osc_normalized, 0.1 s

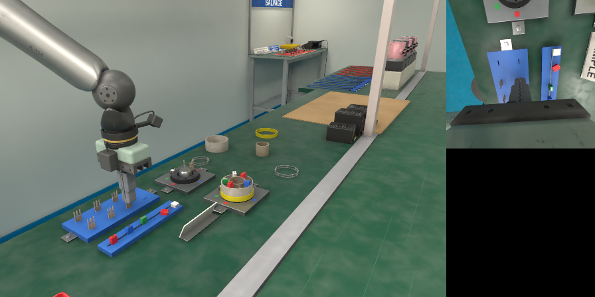R 358 -367 38, 0 0 -100, 0 -100 0, 1. Base. Camera -23 -879 386, 76 53 -37, 57 -82 -1

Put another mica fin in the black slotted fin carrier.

[0.000, 0.000, 0.024, 0.001, 0.001, 0.014, 1.00, 0.000, 0.000, 0.000]
